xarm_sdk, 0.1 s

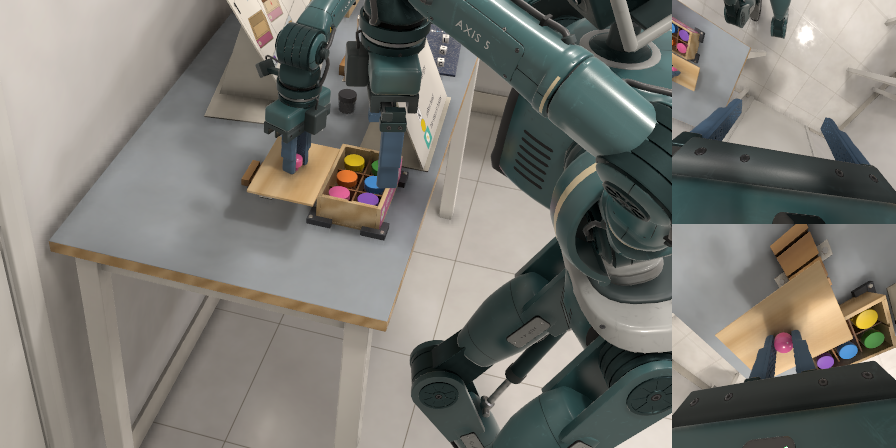R 432 -191 111, 2 0 -100, -62 -78 -1, 22. L 352 223 440, 0 0 -100, 0 100 0, 110. Base. Camera 470 1058 1024, -7 -77 -64, -100 4 5
right.set_servo_cartesian([432.0, -190.9, 110.9, -179.4, -0.6, -38.5])
right.set_gripper_position(173)
left.set_servo_cartesian([352.2, 223.3, 440.3, -180.0, 0.0, -179.9])
left.set_gripper_position(850)
base.move(0.0, 0.0, 0.0)

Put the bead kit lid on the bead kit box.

right.set_servo_cartesian([381.1, -174.5, 109.9, -179.4, -0.3, -38.4])
right.set_gripper_position(0)
left.set_servo_cartesian([352.0, 223.3, 440.3, -180.0, 0.0, -179.9])
base.move(-0.1, -0.1, 0.0)
